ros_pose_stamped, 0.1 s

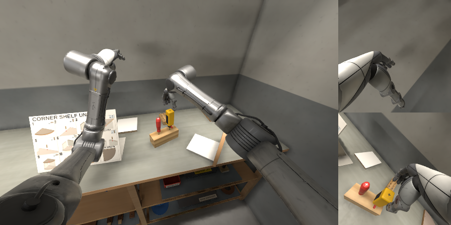R 714 241 260, 1 0 -100, 60 80 0, 71, tips 11 7 134, 25 94 135, 7 94 135, -11 95 131. L 643 498 471, 69 32 -65, -68 -2 -73, 104, tips 9 10 133, 25 -112 135, 7 -113 135, -11 -113 131. Base. Head 20 33. Camera 140 34 609, 79 29 -55, 34 -94 0
right_pose: {position: {x: 0.7137, y: 0.2411, z: 0.2599}, orientation: {x: 0.318, y: 0.948, z: 0.001, w: 0.003}}
right_gripper: {position: 0.0707}
right_thumb: {thumb_x: 0.0115, thumb_y: 0.0074, thumb_z: 0.1343}
right_index: {index_x: 0.0253, index_y: 0.0942, index_z: 0.1351}
right_middle: {middle_x: 0.0066, middle_y: 0.0945, middle_z: 0.1353}
right_ring: {ring_x: -0.0114, ring_y: 0.0950, ring_z: 0.1312}
left_pose: {position: {x: 0.6427, y: 0.4979, z: 0.4712}, orientation: {x: -0.694, y: 0.586, z: -0.174, w: 0.380}}
left_gripper: {position: 0.1037}
left_thumb: {thumb_x: 0.0088, thumb_y: 0.0099, thumb_z: 0.1331}
left_index: {index_x: 0.0249, index_y: -0.1124, index_z: 0.1349}
left_middle: {middle_x: 0.0065, middle_y: -0.1126, middle_z: 0.1353}
left_ring: {ring_x: -0.0114, ring_y: -0.1132, ring_z: 0.1313}
base: {forward: 0.0000, left: 0.0000, turn_left: 0.000}
head: {pan: 0.350, tilt: 0.573}

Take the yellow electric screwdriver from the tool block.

right_pose: {position: {x: 0.7132, y: 0.2412, z: 0.2552}, orientation: {x: 0.318, y: 0.948, z: 0.001, w: 0.003}}
right_gripper: {position: 0.0709}
right_thumb: {thumb_x: 0.0111, thumb_y: 0.0074, thumb_z: 0.1343}
right_index: {index_x: 0.0252, index_y: 0.0943, index_z: 0.1351}
right_middle: {middle_x: 0.0066, middle_y: 0.0946, middle_z: 0.1353}
right_ring: {ring_x: -0.0114, ring_y: 0.0951, ring_z: 0.1312}
left_pose: {position: {x: 0.6427, y: 0.4979, z: 0.4712}, orientation: {x: -0.694, y: 0.587, z: -0.173, w: 0.380}}
left_middle: {middle_x: 0.0065, middle_y: -0.1125, middle_z: 0.1353}
